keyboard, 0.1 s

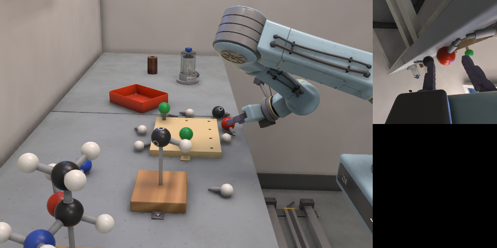R 173 444 1143, -71 54 45, -63 -21 -75, 49. Base. Camera 475, 1 37 93, 100 -3 0

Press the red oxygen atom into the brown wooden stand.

> a5 f4 w3
